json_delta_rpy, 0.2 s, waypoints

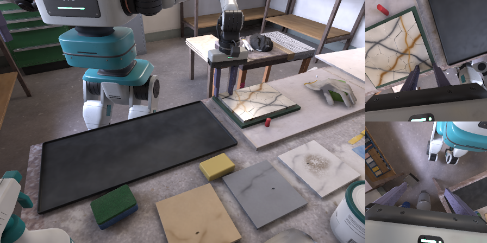R 321 -189 291, 0 0 -100, 0 100 0, 128. L 130 534 49, 0 0 -100, 39 -92 0, 45. Camera 870 540 508, -75 -17 -64, -21 98 -2

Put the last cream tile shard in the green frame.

{"right": {"position": {"x": -0.1, "y": -0.2, "z": 0.0}}, "left": {"position": {"x": -0.1, "y": -0.1, "z": -1.0}, "rotation": {"roll": 0.4, "pitch": -0.4, "yaw": 0.0}, "grip": 0.47}}
